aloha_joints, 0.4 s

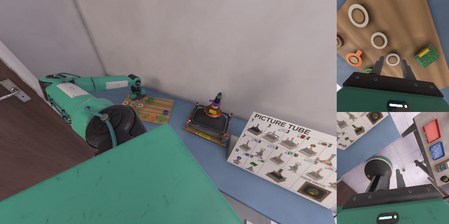R joints 121 63 -104 123 -71 94 -131, 454 -291 339, 1 0 -100, 17 -99 1, 18. L joints 100 116 -119 96 -96 69 73, 237 743 37, 1 -1 -100, 100 2 1, 51. Torso joints 633. Base. Head 59 47. Camera 94 70 644, 35 58 -73, 86 -52 0
[1.740, 2.033, -2.085, 1.673, -1.680, 1.213, 1.267, 0.46, 2.113, 1.096, -1.809, 2.141, -1.242, 1.647, -2.286, 0.16, 0.633, 0.000, 0.000, 0.000, 1.030, 0.819]

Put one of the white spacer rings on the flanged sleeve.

[1.739, 2.027, -2.103, 1.666, -1.679, 1.193, 1.267, 0.46, 2.113, 1.096, -1.809, 2.141, -1.242, 1.647, -2.286, 0.16, 0.633, 0.000, 0.000, 0.000, 1.027, 0.819]
